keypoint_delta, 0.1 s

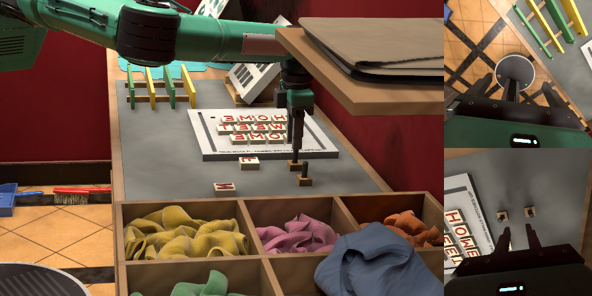R 177 541 1442, 4 100 1, 16 0 -99, 34. L -357 352 1949, 0 100 0, 74 0 -68, 110. Base. Camera 636, 1 37 93, 100 -4 0

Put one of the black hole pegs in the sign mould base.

R524506471495499499495499499 L500500500500500500500500500 B500500500
